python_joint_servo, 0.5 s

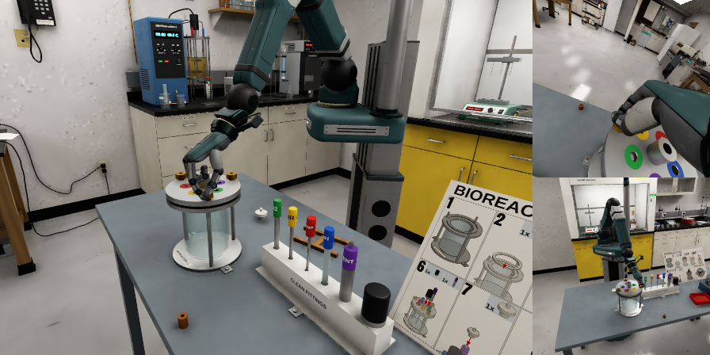R joints -53 38 114 -15 28, 385 487 203, -13 29 -95, 85 52 4, 0, tips 24 48 118, 17 55 123, 7 45 62. Torso joints 738. Base. Camera 207 1105 478, 7 -93 -35, -100 -8 1
arm.servo_j([-0.929, 0.661, 1.987, -0.261, 0.487])
arm.gripper.move(0.000)
arm.move_thumb(0.024, 0.048, 0.118)
arm.move_index(0.017, 0.055, 0.123)
arm.move_middle(0.007, 0.045, 0.062)
torso.move(0.738)
base.move(0.000, 0.000, 0.000)

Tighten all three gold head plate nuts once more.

arm.servo_j([-0.926, 0.661, 1.987, -0.260, 0.485])
arm.move_thumb(0.019, 0.057, 0.114)
arm.move_index(0.021, 0.032, 0.111)
